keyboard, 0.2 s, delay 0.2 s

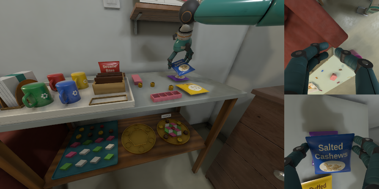R 211 96 570, 16 85 50, 91 -32 25, 92, tips 0 -57 146, 12 53 147, -12 53 147. L -512 -13 -105, -1 100 0, 81 1 -59, 13, tips 0 16 146, 12 -14 147, -12 -14 147. Base. Head -40 28. Camera 193, 0 47 88, 100 0 0

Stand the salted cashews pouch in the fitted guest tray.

R> a45 r10 s11 i6 q2 j2 x14
